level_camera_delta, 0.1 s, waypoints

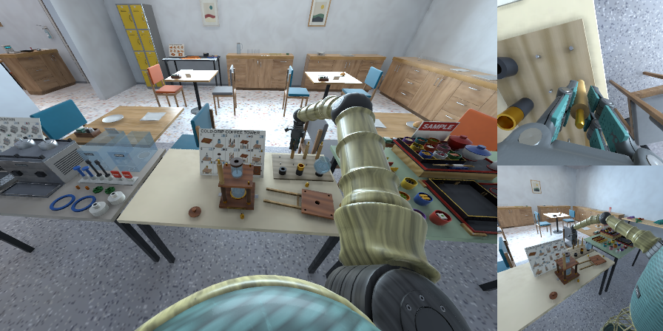R 317 661 962, 1 100 1, 55 -1 83, 21. Base. Head -27 41. Camera 772, 0 66 76, 100 0 0

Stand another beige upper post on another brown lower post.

R500461500500501501479 B500500500 E502500
